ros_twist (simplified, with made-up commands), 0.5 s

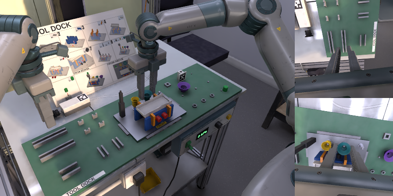R 591 -7 938, 0 0 -100, 1 -100 0, 40. L 584 346 1015, 0 0 -100, -100 -8 0, 22. Base. Camera 60 400 1485, 60 -46 -65, -60 -80 2

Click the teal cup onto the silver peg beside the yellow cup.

right_twist: {linear: {x: 0.001, y: -0.001, z: -0.019}, angular: {x: 0.00, y: 0.00, z: 0.00}}
right_gripper: {position: 0.028}
left_twist: {linear: {x: -0.001, y: 0.000, z: 0.000}, angular: {x: 0.00, y: 0.00, z: 0.00}}
left_gripper: {position: 0.022}
cmd_vel: {linear: {x: 0.000, y: 0.000}, angular: {z: 0.000}}
